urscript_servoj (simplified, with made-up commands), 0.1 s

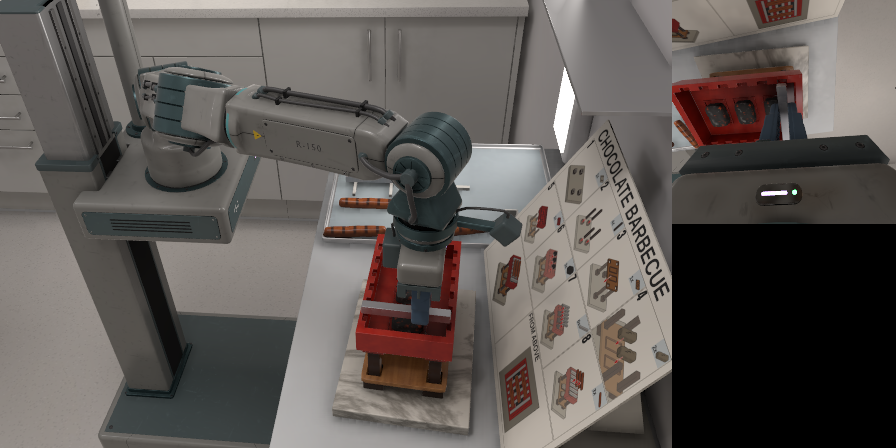R joints -113 -64 -110 46 -58 95 -20, 530 -480 1049, 0 0 -100, -8 -100 0, 11. Torso joints 523. Base. Camera 521 -1031 1637, -12 76 -63, 99 12 -5
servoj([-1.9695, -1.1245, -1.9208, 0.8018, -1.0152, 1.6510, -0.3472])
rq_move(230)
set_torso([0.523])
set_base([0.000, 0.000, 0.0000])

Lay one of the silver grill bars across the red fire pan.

servoj([-1.9571, -1.1354, -1.9229, 0.8338, -1.0193, 1.6253, -0.3335])
rq_move(255)
